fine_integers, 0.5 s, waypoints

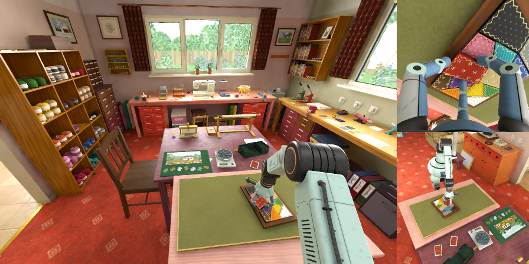R 532 -193 50, 1 -1 -100, 30 -95 1, 56, tips 0 -34 146, 33 19 146, -30 18 146. Base. Head -6 30. Camera 59 201 794, 86 -9 -50, -10 -99 0
53239,-19307,5019,30980,4722,159,5558,0,-3396,14647,3277,1921,14642,-3044,1812,14650,0,0,0,-1023,5208

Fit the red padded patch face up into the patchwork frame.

53314,-19555,4877,31000,4586,157,5244,0,-3394,14647,3132,1865,14642,-2934,1728,14649,-1,-24,0,-1023,5205
